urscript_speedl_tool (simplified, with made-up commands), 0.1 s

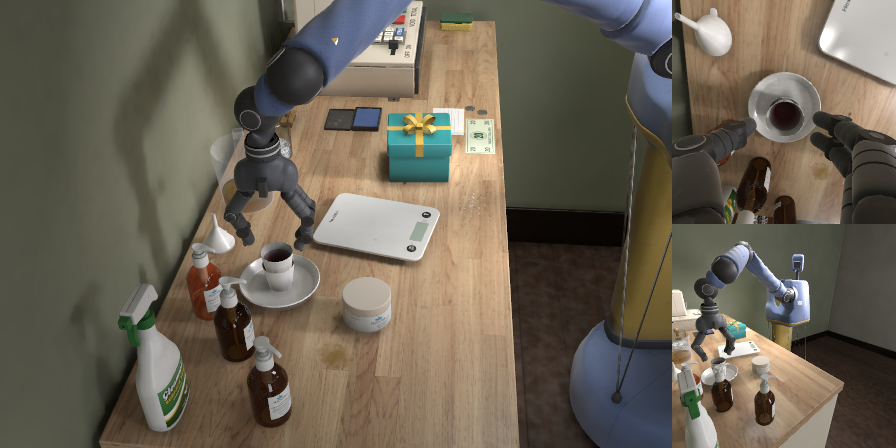R -157 850 1081, 0 100 0, 100 0 -5, 73, tips 0 -48 176, 15 47 178, -15 48 178. Camera 973, -3 61 79, 100 5 0

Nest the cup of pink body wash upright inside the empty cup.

speedl(in_tool([0.004, -0.004, -0.143, 0.00, 0.00, 0.00]), a=5)
rq_move(124)
set_thumb([0.000, 0.000, 0.000])
set_index([0.000, 0.000, 0.000])
set_middle([0.000, 0.000, 0.000])
